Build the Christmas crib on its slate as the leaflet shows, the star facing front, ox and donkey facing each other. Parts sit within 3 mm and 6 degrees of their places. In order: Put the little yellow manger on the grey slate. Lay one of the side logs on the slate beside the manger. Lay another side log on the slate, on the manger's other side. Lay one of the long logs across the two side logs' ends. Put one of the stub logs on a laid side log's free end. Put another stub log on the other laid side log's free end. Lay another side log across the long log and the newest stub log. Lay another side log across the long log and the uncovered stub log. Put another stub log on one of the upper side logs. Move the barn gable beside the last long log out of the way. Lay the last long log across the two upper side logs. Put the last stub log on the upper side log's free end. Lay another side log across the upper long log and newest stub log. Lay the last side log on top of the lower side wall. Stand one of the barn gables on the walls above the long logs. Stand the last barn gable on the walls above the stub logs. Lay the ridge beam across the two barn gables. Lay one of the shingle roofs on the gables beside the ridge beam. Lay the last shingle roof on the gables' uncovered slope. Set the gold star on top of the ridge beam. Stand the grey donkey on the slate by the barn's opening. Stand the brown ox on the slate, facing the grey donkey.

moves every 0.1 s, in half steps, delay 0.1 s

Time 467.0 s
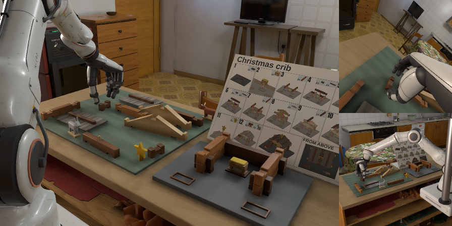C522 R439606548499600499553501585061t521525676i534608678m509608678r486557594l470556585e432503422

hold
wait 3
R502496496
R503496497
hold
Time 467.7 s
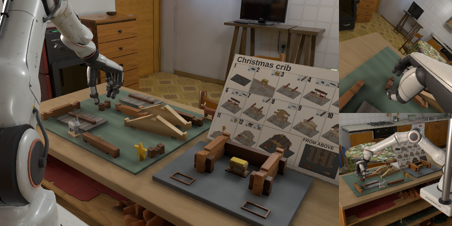C522 R439606548499600499552501585061t521525676i534608678m509608678r486557594l470556585e432503422

hold
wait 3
R500504496
R498512495501500498500
R498516495
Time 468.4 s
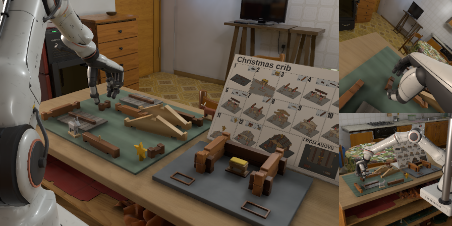C522 R440607548499600500552501585061t521525676i534608678m509608678r486557594l470556585e432503422

R499516497
R501514498
R501514498t500503500i500497500m500497500
R502510496t500505500i500495500m500495500
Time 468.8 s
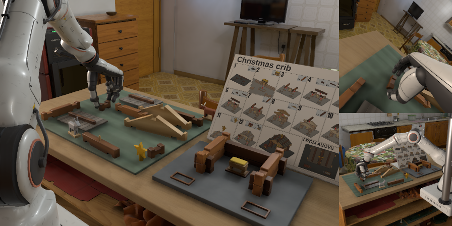C522 R439611548500600500552500585061t521525676i534608678m509608678r486557594l470556585e431504423

R502506496t500505500i500495500m500495500
R501500498t500504500i500495500m500495500
Rt500503500i500495500m500495500
Rt500499500i499500500m500499500
